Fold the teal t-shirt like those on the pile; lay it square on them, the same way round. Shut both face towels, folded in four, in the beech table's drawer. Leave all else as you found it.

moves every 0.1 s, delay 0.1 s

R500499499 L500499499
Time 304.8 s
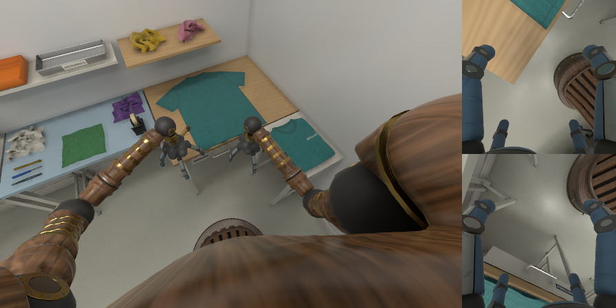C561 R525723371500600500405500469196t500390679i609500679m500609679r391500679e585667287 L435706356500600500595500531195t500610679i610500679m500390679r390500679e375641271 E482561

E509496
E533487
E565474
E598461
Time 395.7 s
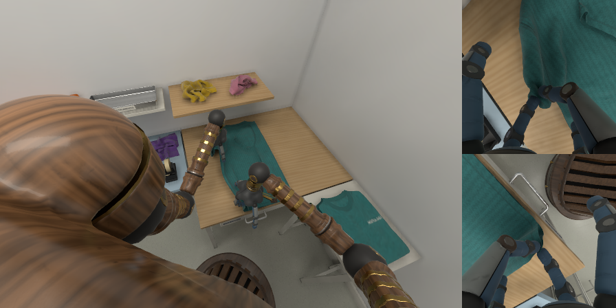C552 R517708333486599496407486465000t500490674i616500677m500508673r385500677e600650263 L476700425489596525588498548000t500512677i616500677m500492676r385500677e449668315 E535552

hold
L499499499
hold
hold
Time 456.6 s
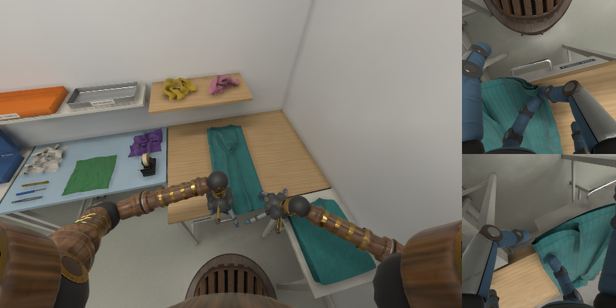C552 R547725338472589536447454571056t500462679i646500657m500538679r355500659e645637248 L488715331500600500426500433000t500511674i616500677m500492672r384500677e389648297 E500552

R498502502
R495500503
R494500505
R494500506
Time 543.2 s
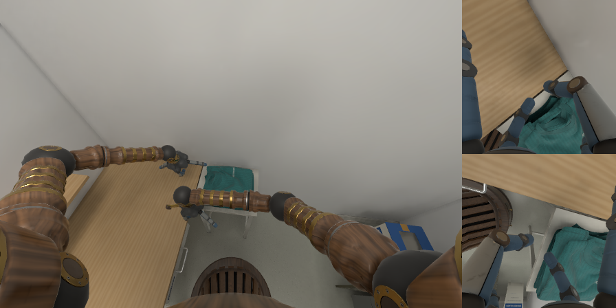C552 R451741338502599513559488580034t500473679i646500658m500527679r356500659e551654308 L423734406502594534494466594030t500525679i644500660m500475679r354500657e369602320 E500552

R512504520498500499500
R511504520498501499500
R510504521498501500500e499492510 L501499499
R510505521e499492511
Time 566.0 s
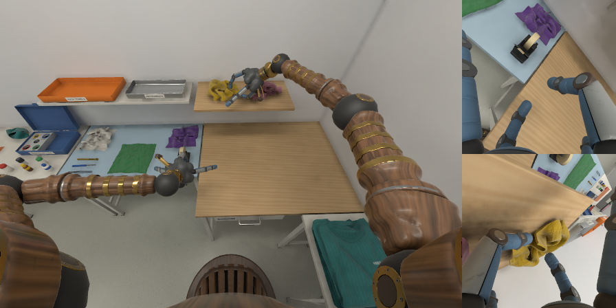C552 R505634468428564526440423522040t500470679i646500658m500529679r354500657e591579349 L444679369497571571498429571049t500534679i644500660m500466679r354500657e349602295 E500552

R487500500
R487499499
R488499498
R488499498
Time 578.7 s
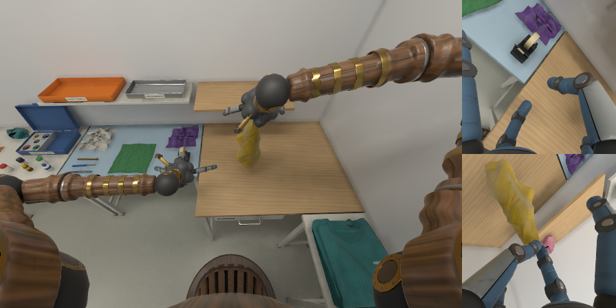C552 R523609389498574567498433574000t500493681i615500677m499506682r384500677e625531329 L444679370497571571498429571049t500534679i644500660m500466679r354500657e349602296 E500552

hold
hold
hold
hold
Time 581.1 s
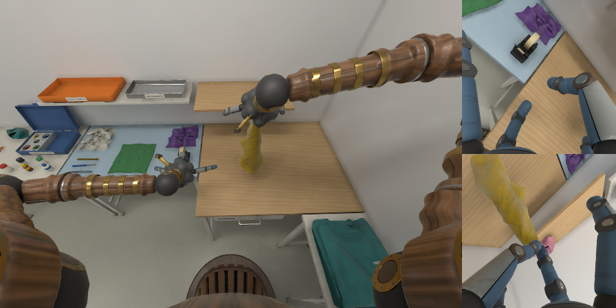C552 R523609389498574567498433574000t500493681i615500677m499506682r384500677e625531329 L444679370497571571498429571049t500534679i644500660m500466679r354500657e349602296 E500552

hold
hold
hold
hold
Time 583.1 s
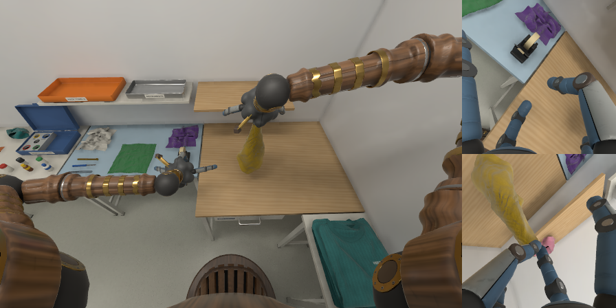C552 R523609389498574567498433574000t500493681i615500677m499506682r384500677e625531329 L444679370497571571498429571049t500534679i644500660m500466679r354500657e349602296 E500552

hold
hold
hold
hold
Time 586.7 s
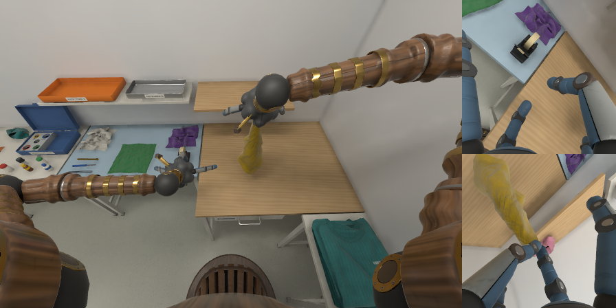C552 R523609389498574567498433574000t500493681i615500677m499506682r384500677e625531329 L444679370497571571498429571049t500534679i644500660m500466679r354500657e349602296 E500552

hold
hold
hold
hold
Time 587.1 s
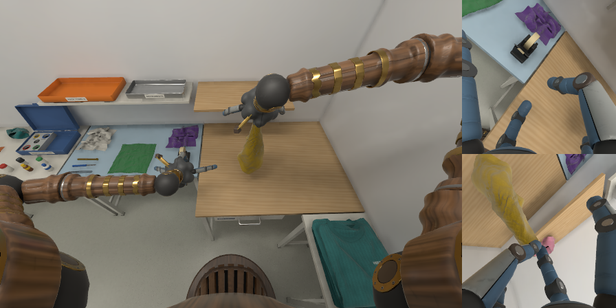C552 R523609389498574567498433574000t500493681i615500677m499506682r384500677e625531329 L444679370497571571498429571049t500534679i644500660m500466679r354500657e349602296 E500552

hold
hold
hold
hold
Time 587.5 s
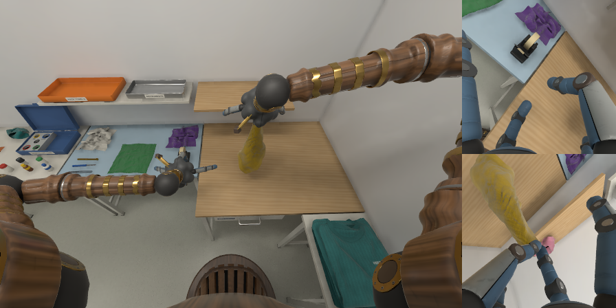C552 R523609389498574567498433574000t500493681i615500677m499506682r384500677e625531329 L444679370497571571498429571049t500534679i644500660m500466679r354500657e349602296 E500552

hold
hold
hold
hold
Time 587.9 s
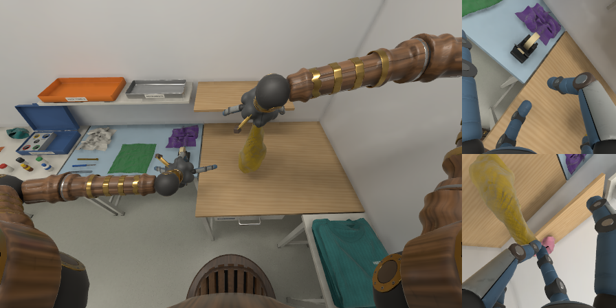C552 R523609389498574567498433574000t500493681i615500677m499506682r384500677e625531329 L444679370497571571498429571049t500534679i644500660m500466679r354500657e349602296 E500552

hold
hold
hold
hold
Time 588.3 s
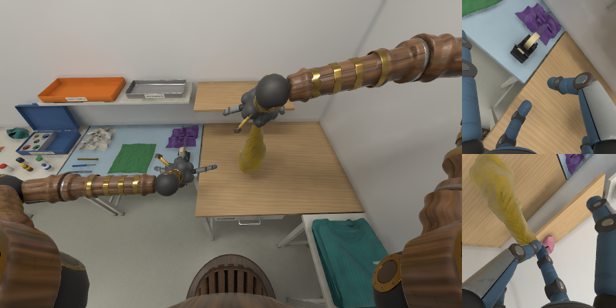C552 R523609389498574567498433574000t500493681i615500677m499506682r384500677e625531329 L444679370497571571498429571049t500534679i644500660m500466679r354500657e349602296 E500552

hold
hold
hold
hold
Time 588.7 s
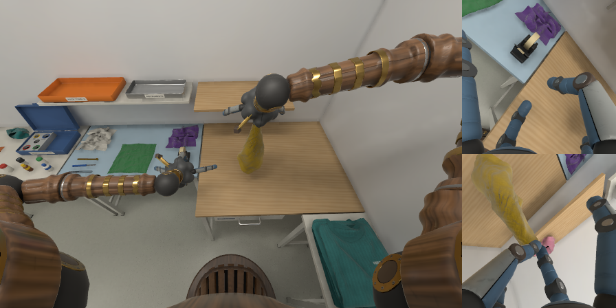C552 R523609389498574567498433574000t500493681i615500677m499506682r384500677e625531329 L444679370497571571498429571049t500534679i644500660m500466679r354500657e349602296 E500552

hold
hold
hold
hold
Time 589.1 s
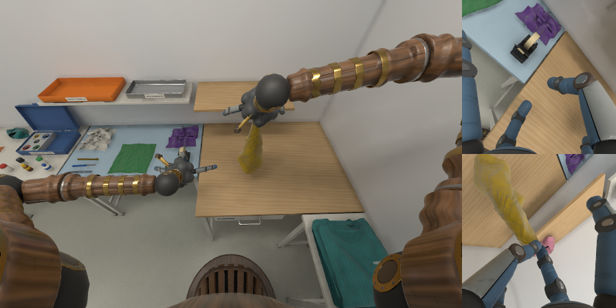C552 R523609389498574567498433574000t500493681i615500677m499506682r384500677e625531329 L444679370497571571498429571049t500534679i644500660m500466679r354500657e349602296 E500552

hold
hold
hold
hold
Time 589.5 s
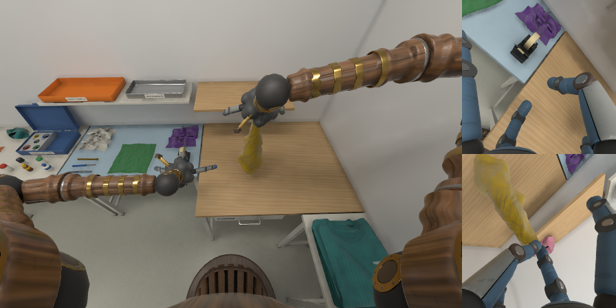C552 R523609389498574567498433574000t500493681i615500677m499506682r384500677e625531329 L444679370497571571498429571049t500534679i644500660m500466679r354500657e349602296 E500552

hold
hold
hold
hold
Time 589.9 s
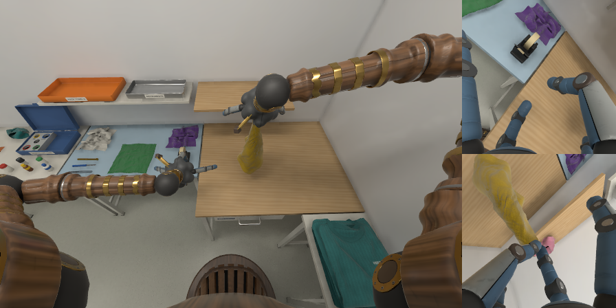C552 R523609389498574567498433574000t500493681i615500677m499506682r384500677e625531329 L444679370497571571498429571049t500534679i644500660m500466679r354500657e349602296 E500552

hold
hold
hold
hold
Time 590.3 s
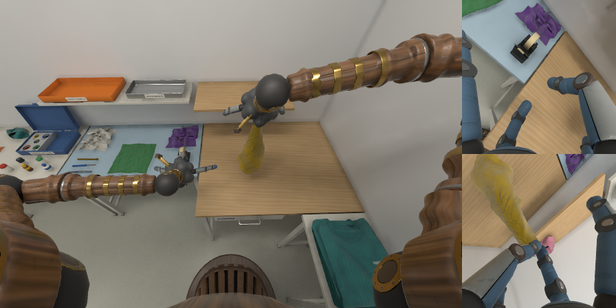C552 R523609389498574567498433574000t500493681i615500677m499506682r384500677e625531329 L444679370497571571498429571049t500534679i644500660m500466679r354500657e349602296 E500552

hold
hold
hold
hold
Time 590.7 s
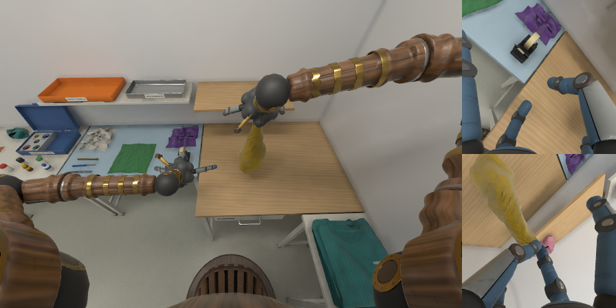C552 R523609389498574567498433574000t500493681i615500677m499506682r384500677e625531329 L444679370497571571498429571049t500534679i644500660m500466679r354500657e349602296 E500552

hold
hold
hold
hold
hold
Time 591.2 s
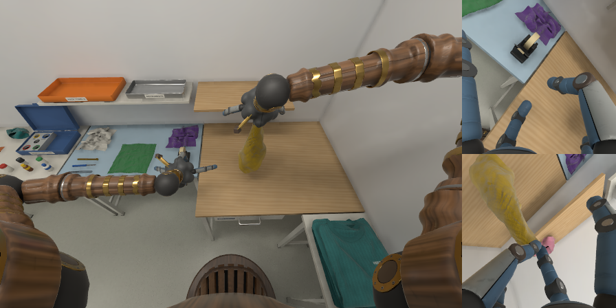C552 R523609389498574567498433574000t500493681i615500677m499506682r384500677e625531329 L444679370497571571498429571049t500534679i644500660m500466679r354500657e349602296 E500552

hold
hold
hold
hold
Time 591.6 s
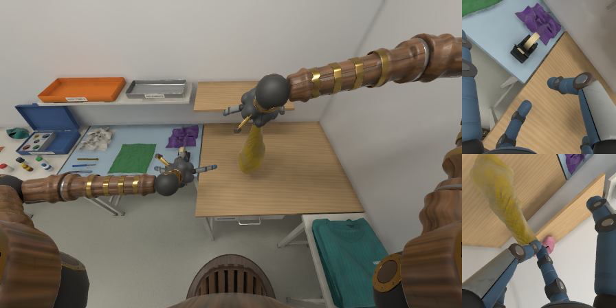C552 R523609389498574567498433574000t500493681i615500677m499506682r384500677e625531329 L444679370497571571498429571049t500534679i644500660m500466679r354500657e349602296 E500552

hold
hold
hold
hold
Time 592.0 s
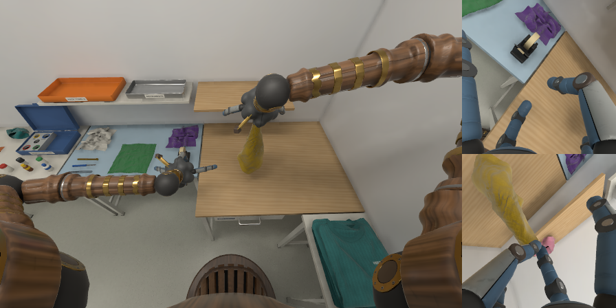C552 R523609389498574567498433574000t500493681i615500677m499506682r384500677e625531329 L444679370497571571498429571049t500534679i644500660m500466679r354500657e349602296 E500552

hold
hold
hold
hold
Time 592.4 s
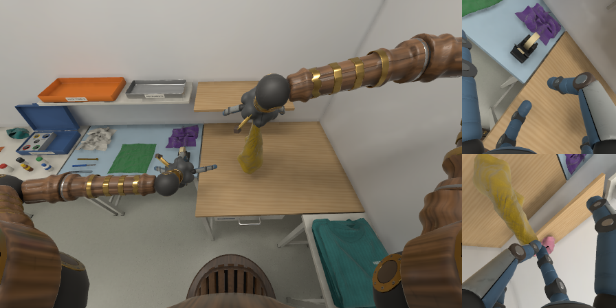C552 R523609389498574567498433574000t500493681i615500677m499506682r384500677e625531329 L444679370497571571498429571049t500534679i644500660m500466679r354500657e349602296 E500552

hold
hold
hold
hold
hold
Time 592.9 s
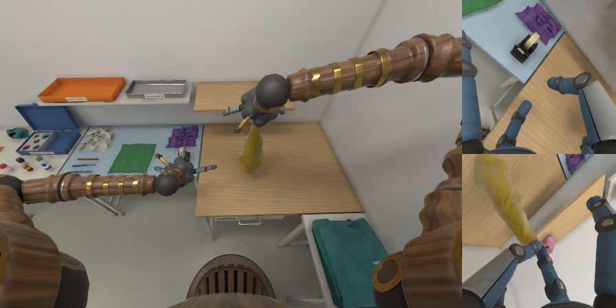C552 R523609389498574567498433574000t500493681i615500677m499506682r384500677e625531329 L444679370497571571498429571049t500534679i644500660m500466679r354500657e349602296 E500552

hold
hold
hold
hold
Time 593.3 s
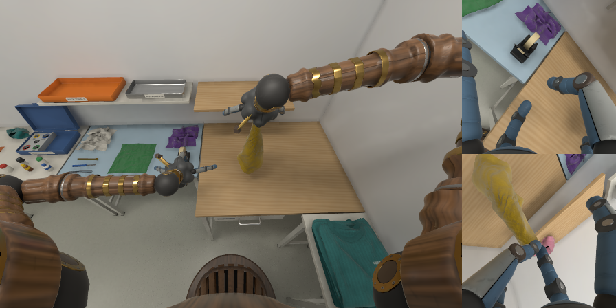C552 R523609389498574567498433574000t500493681i615500677m499506682r384500677e625531329 L444679370497571571498429571049t500534679i644500660m500466679r354500657e349602296 E500552

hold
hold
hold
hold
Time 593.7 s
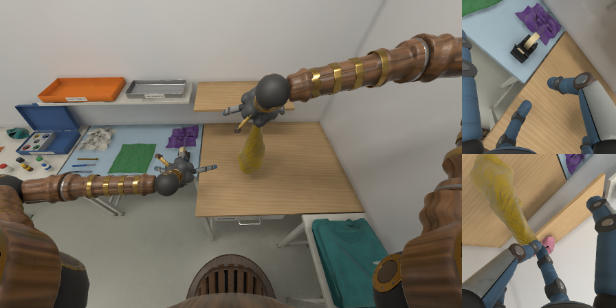C552 R523609389498574567498433574000t500493681i615500677m499506682r384500677e625531329 L444679370497571571498429571049t500534679i644500660m500466679r354500657e349602296 E500552

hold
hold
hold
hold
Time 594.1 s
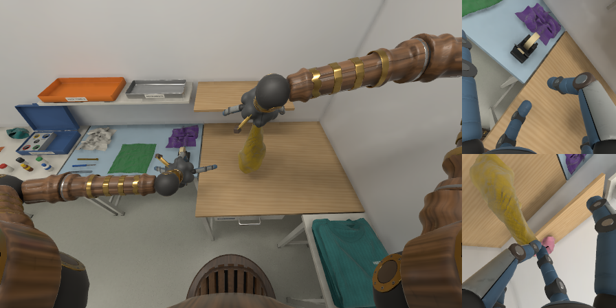C552 R523609389498574567498433574000t500493681i615500677m499506682r384500677e625531329 L444679370497571571498429571049t500534679i644500660m500466679r354500657e349602296 E500552

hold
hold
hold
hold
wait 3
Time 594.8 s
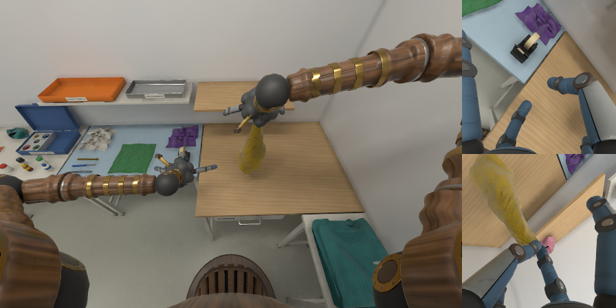C552 R523609389498574567498433574000t500493681i615500677m499506682r384500677e625531329 L444679370497571571498429571049t500534679i644500660m500466679r354500657e349602296 E500552

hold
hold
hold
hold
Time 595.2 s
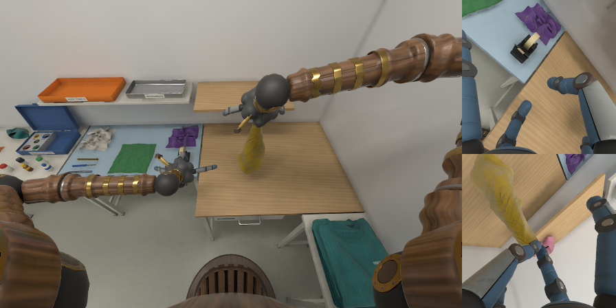C552 R523609389498574567498433574000t500493681i615500677m499506682r384500677e625531329 L444679370497571571498429571049t500534679i644500660m500466679r354500657e349602296 E500552

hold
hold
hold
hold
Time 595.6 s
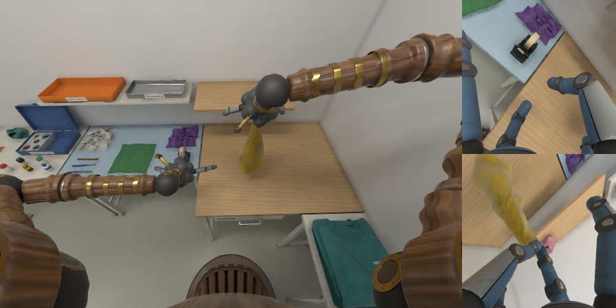C552 R523609389498574567498433574000t500493681i615500677m499506682r384500677e625531329 L444679370497571571498429571049t500534679i644500660m500466679r354500657e349602296 E500552

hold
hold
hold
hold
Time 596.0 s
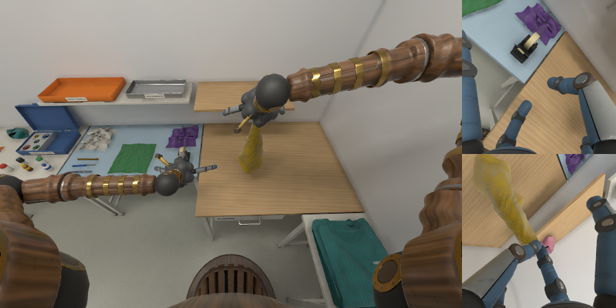C552 R523609389498574567498433574000t500493681i615500677m499506682r384500677e625531329 L444679370497571571498429571049t500534679i644500660m500466679r354500657e349602296 E500552

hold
L503497501498501497500
L507495502496503493500t500501500m500499500
L508495503495504492500
L508495503494504491500
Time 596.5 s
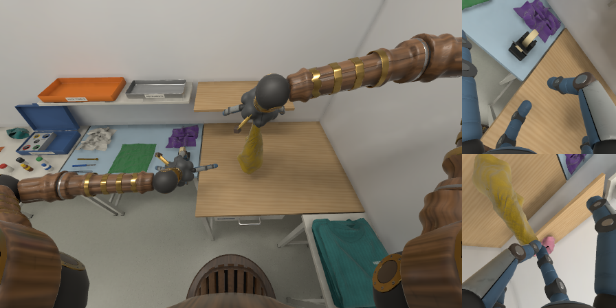C552 R523609389498574567498433574000t500493681i615500677m499506682r384500677e625531329 L445678370502573569496431573050t500535679i644500660m500465679r354500657e347600295 E500552

L509494504494504490500
L510494504494504490500t500501500m500499500
L510493505493504490500
L510493505493505489500
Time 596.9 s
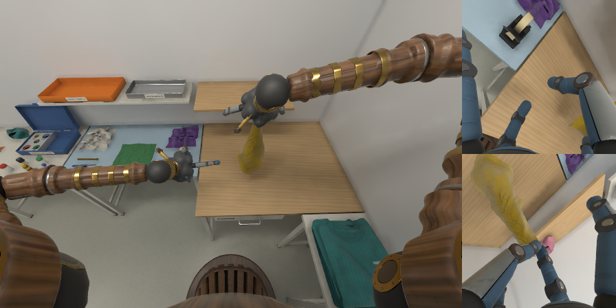C552 R523609389498574567498433574000t500493681i615500677m499506682r384500677e625531329 L450676372516577561491439579051t500535679i644500660m500465679r354500657e345594294 E500552

L511493505493506488500
L511493505492505488500t500501500m500499500
L512493505492505487500
L512493505492506487500
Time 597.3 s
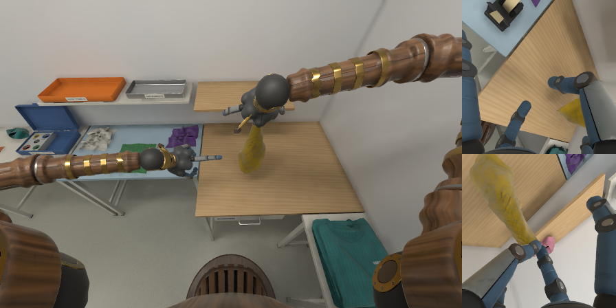C552 R523609389498574567498433574000t500493681i615500677m499506682r384500677e625531329 L455674374534579551487451586053t500536679i644500660m500464679r354500657e343584295 E500552

L512493505492506487500
L512493505492505487500t500501500m500499500
L511495504493505489500
L509497501494505492500
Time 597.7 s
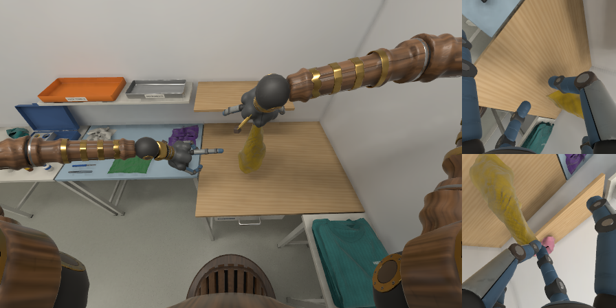C552 R523609389498574567498433574000t500493681i615500677m499506682r384500677e625531329 L461671377553576538486464592054t500537679i644500660m500463679r354500657e345570301 E500552

L508497501495504493500
L507498504496502494500
L506498505497501495500e560435550
R502499499 L506494504498502495500e559447541
